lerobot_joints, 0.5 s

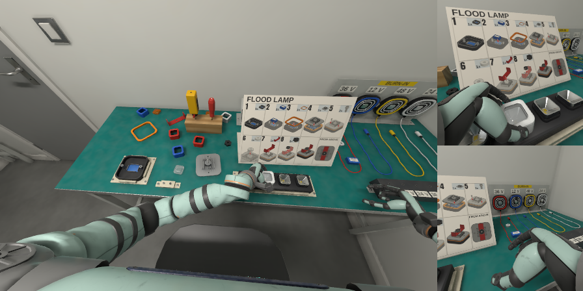R joints -34 37 35 121 84 -52 50, 303 -473 116, 45 53 -72, 76 -65 0, 34, tips 13 8 104, 13 71 106, 6 37 62. L joints 30 6 -59 102 16 -71 111, 367 -162 59, 0 -68 -74, -100 0 0, 31, tips 14 -9 104, 12 -67 105, 5 -38 52. Torso joints 277. Base. Camera 113 6 597, 59 5 -80, 7 -100 -1
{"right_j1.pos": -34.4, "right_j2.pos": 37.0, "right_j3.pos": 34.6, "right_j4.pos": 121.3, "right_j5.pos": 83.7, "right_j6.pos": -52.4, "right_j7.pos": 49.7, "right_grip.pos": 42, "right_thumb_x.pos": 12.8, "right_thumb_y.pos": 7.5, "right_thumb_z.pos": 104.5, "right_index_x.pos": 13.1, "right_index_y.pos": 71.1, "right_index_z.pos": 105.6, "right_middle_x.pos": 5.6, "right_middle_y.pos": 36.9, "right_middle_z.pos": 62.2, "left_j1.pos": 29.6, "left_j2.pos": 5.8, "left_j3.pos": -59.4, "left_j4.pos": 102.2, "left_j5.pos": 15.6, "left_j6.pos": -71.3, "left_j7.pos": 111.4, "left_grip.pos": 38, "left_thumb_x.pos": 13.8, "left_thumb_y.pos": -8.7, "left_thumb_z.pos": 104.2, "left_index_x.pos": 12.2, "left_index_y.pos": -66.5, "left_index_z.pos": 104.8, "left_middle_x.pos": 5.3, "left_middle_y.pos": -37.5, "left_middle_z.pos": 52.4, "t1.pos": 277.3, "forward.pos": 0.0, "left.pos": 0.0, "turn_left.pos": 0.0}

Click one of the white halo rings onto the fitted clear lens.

{"right_j1.pos": -34.5, "right_j2.pos": 37.0, "right_j3.pos": 34.7, "right_j4.pos": 121.4, "right_j5.pos": 83.7, "right_j6.pos": -52.5, "right_j7.pos": 49.9, "right_grip.pos": 43, "right_thumb_x.pos": 12.9, "right_thumb_y.pos": 7.6, "right_thumb_z.pos": 104.5, "right_index_x.pos": 13.1, "right_index_y.pos": 71.2, "right_index_z.pos": 105.7, "right_middle_x.pos": 5.6, "right_middle_y.pos": 36.9, "right_middle_z.pos": 62.3, "left_j1.pos": 29.3, "left_j2.pos": 5.2, "left_j3.pos": -58.8, "left_j4.pos": 103.0, "left_j5.pos": 16.4, "left_j6.pos": -73.3, "left_j7.pos": 111.3, "left_grip.pos": 19, "left_thumb_x.pos": 14.8, "left_thumb_y.pos": -40.0, "left_thumb_z.pos": 97.2, "left_index_x.pos": 16.6, "left_index_y.pos": -36.3, "left_index_z.pos": 96.3, "left_middle_x.pos": 5.3, "left_middle_y.pos": -37.5, "left_middle_z.pos": 52.4, "t1.pos": 277.3, "forward.pos": -0.1, "left.pos": -0.1, "turn_left.pos": 0.0}
